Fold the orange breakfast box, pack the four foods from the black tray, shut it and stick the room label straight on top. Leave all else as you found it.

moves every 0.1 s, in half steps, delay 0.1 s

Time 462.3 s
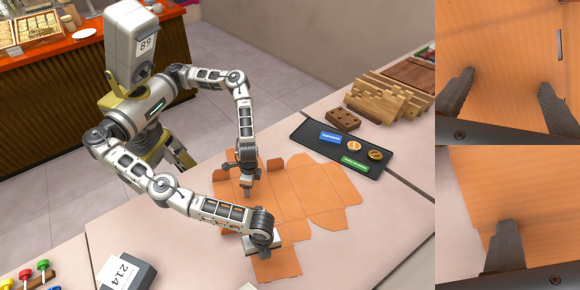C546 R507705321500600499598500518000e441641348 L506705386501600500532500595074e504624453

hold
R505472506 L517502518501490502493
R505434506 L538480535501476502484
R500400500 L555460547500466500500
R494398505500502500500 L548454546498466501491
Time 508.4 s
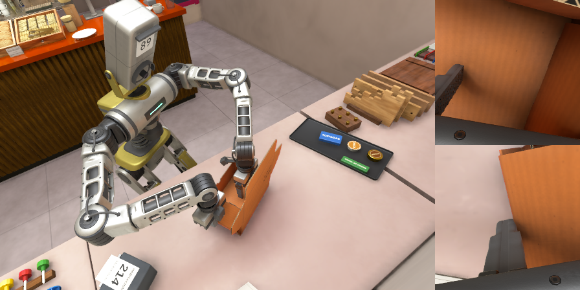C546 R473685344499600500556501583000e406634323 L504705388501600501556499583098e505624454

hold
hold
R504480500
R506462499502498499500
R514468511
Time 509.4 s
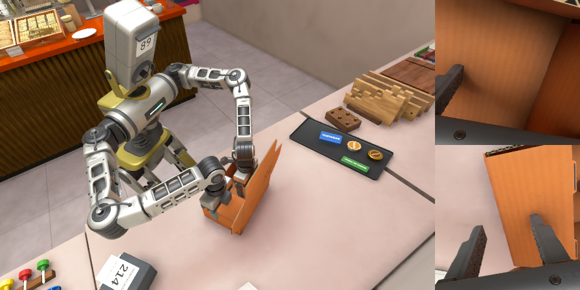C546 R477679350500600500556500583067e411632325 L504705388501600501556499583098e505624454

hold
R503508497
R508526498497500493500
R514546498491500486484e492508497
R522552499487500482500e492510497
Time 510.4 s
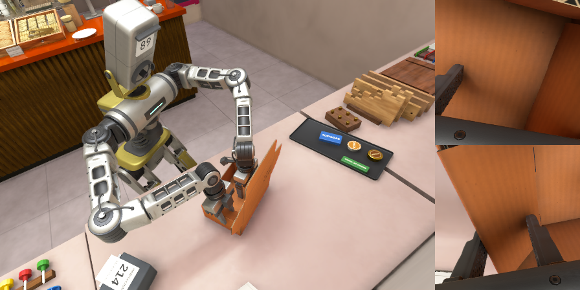C546 R484695350524596484556500583043e408639324 L504705388501600500556499583098e505624454

R508538488491500486500
R504534489494500492497 L499532507509502496500
R500522487
R495516485499500498490
R492508484500500500485
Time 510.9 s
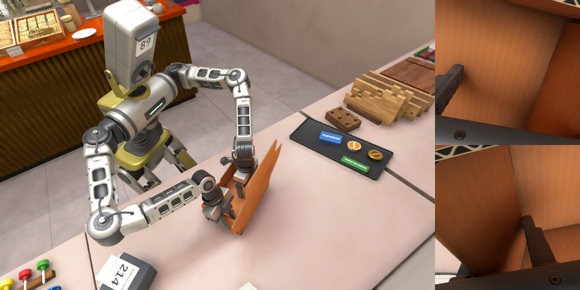C546 R484700347531593479556500583027e404641323 L504705388501600500556499583098e505624455

R494506487501500502490
R498506490501500502490
R499508494500500500492
R500518496500500500494
R501526497501500502495
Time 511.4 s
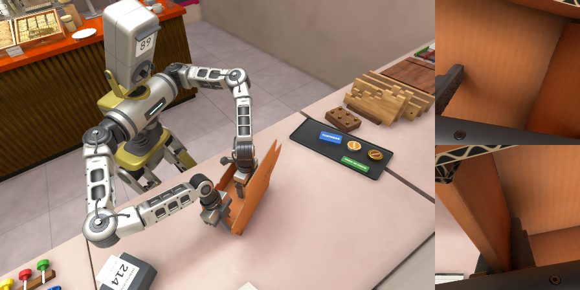C546 R483701345532593479556500583009e403641323 L504705388501600500556500583098e505624454

R501528497
hold
hold
R501538497501500502508
R501548497
R501554497503500501508
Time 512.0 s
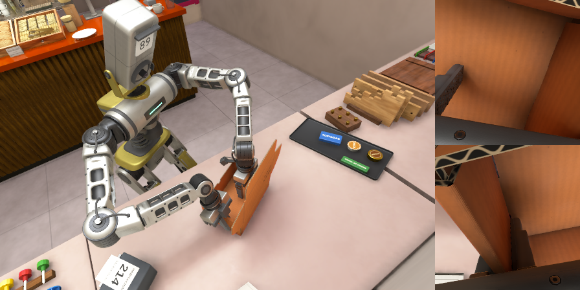C546 R483702345532592479556500583009e403642323 L504705388502600500556499583098e505624454

R501556497
hold
R501550497
hold
hold
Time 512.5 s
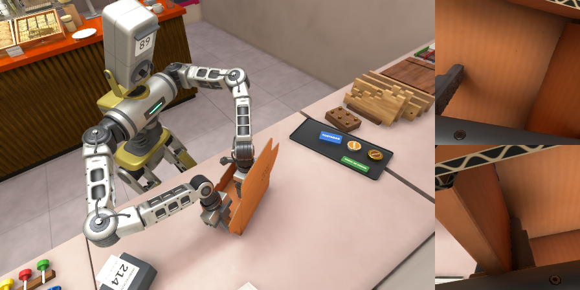C546 R483702345531593479556500583009e403642323 L504705388502600500556499583098e505624454

R501552497500500500510
R501554497500500500504
R501554497
hold
hold
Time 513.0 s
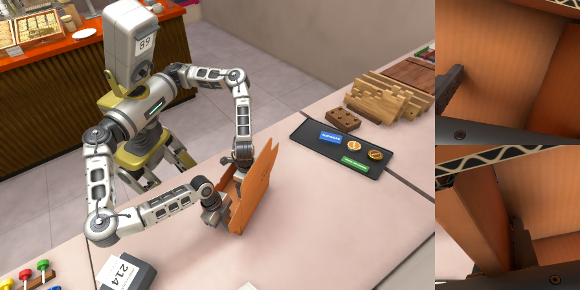C546 R483703346531593481555499583013e403642323 L504705388502600500556499583098e505624454

hold
hold
R502518495496500502500 L502494510508500498511
R502490495498500505500 L508458512505500502512
R506482495 L507416506
R504484498 L507394510500498500494e500438524
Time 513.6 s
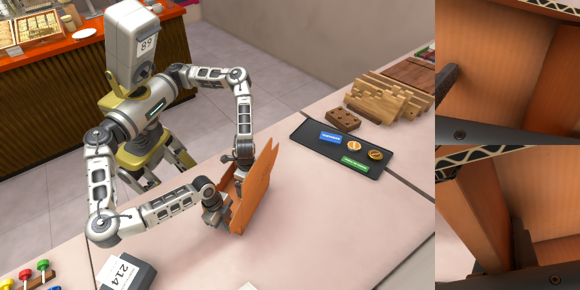C546 R483701345527595482555500583013e404641323 L505696389500600501555499583110e506619457

L512404521498492501500e502440534
R502500499499500498500 L522424534498484501483
L530456550500474500500
R498502501 L536486563500466500488
R496502502500506500500 L539500570500462500500
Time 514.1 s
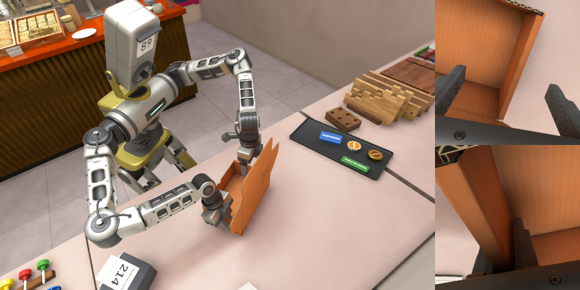C546 R483700345528594481555500583013e404641323 L510679398500600500543500590081e508608470

R493502503500514500500 L541500569500462500488
R487502506500520500500 L540500567502462499500
R484502508500522500500 L541502569503462501490
R484502509500524500500 L543504570501462502500e503494558
R484502509500524500500 L550506570500462500495
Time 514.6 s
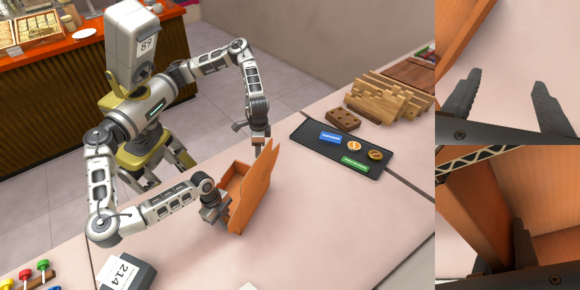C546 R480700347525594477569500572014e404642323 L522679418500600500505500600059e510607487

R484500508500524500500 L561514566500464500500
R484500508498524501500 L574524565500464500495
R485502507499524503500 L581530566500464500500
R485502507501520502500 L581528566500466500495
R487502506500516500500 L581528566502466499500
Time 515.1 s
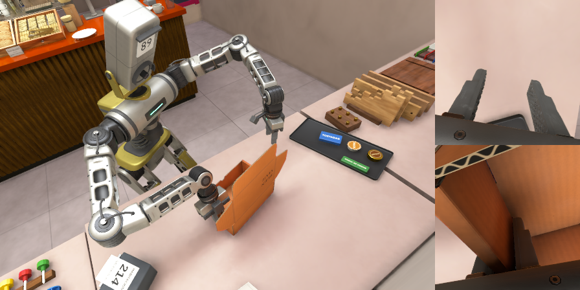C546 R476700349519594472583500556013e406643324 L541684436500600499472500596044e511611499

R491502504500512500500 L581528566502466499495e502518514
R495502504500508500500 L581528566500464500500
L580528564499464498495
L578528565501466497500
L577526562502468499496
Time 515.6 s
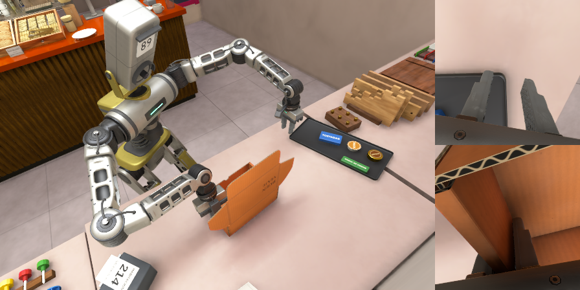C546 R475700350518594471586500551014e406643324 L560691452500600500445500583034e512618502

L567524555500472500500
L556520545500476500500
L533510524499486498500
hold
L500500500
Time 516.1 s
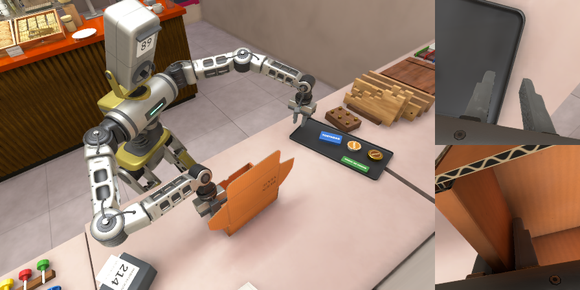C546 R475700350518594471586500551014e406643324 L574695463500600500429500570030e513624498

hold
hold
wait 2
R498500501 L501498502
hold
L500500500
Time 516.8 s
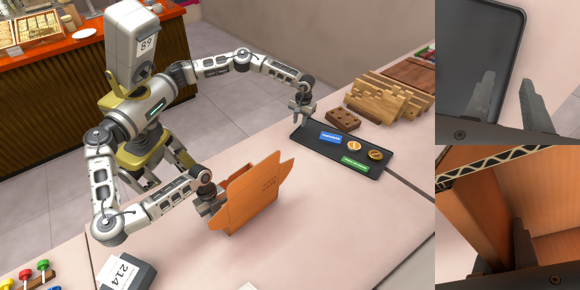C546 R474700350518594471586500551013e406643324 L574695463500600500429500571030e513624498

hold
hold
R497500503500504500500 L498522501500500500496
R494500507500508500500 L496540502500500500494
R493500510500510500500 L497544503
R494500507500508500500 L499532503
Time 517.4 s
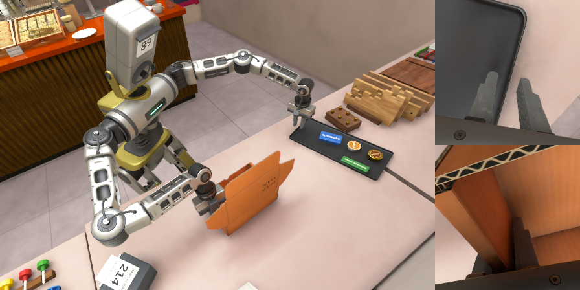C546 R474700351516594470588500547014e407643324 L574702464500600500429500571024e513627498

R495500504500506500500 L500518500
hold
hold
L498500501500500500494
hold
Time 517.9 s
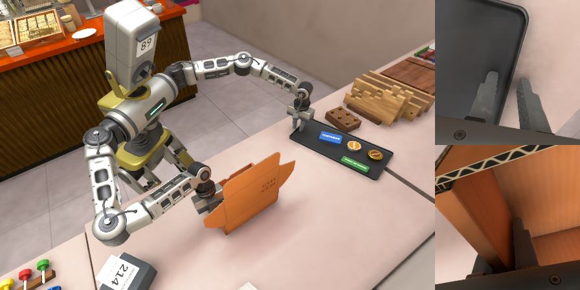C546 R473700352516594470589500545014e407644325 L574704464500600500429500571018e513628498

L501500502500500500494
hold
L500500500500500500496
hold
L500500500500500500497
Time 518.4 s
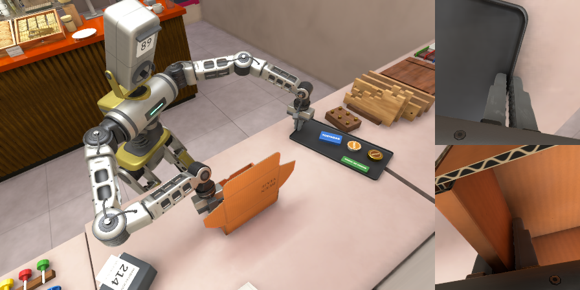C546 R473700352516594470589500545014e407644325 L574704464500600500429500571006e513628498

hold
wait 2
R502502499501498502526
R506502493501492502500 L501500497500504500504
R509498487501486502528 L499500494500508500500
R504468494509490505500 L498500492500514500500
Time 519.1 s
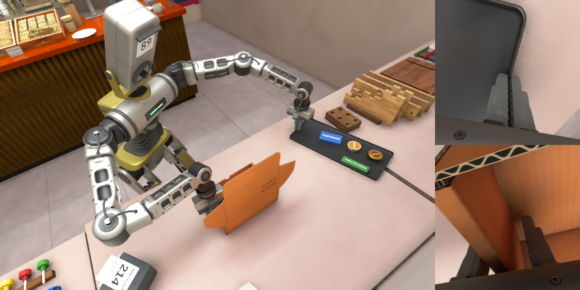C546 R474700351516594471588500548047e407643324 L574704464500600500430500572003e513628497

R496434506518496510508 L499500489500518500500
R491412515521500512500 L499500489500520500500
R491408515524500513505 L499500489500520500500
R493416514522500514500 L500500491500518500500
R492430512518500511500 L500500491500516500500
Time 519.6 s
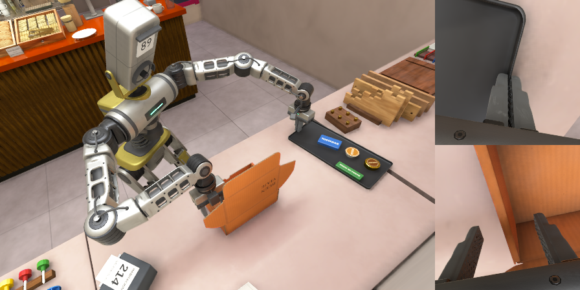C546 R473681353508599488586499551060e407634323 L574704461500600500443500582003e514629496

R495460509512500508500 L499500494500514500500
R498486501503500503500 L499500494500510500500
L500500496500506500500
hold
hold
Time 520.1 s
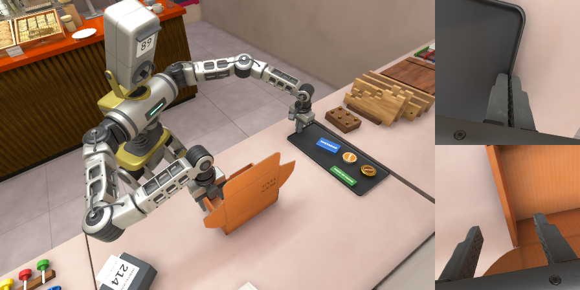C546 R472674354503600494586500551060e408632323 L574704460500600500451500587003e514629495

R466500489501490502500 L498500501500502500523
R431500479503480501500 L498494501500502500536
R407500470503472503500 L496464500
R400502469503470503500 L488432499500502500508e496452520
R398500470503470503500 L459424497500506500500
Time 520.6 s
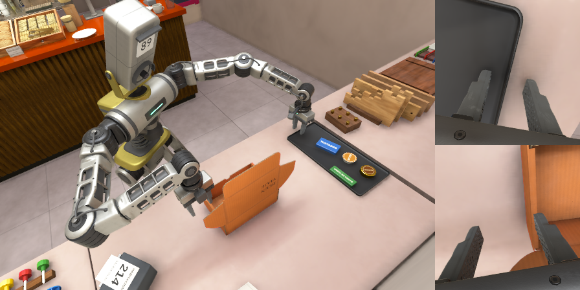C546 R457674349503600496577500564060e389633319 L573699459500600500452500587047e513624497

R398500470502470504500 L427434494500510500506
R400500469503470505500 L411444493500514500500
R404500469503472505500 L408446492500514500506
R415500473502474504500 L405446491501514502500
R431500479502478504500 L405448491501516502505
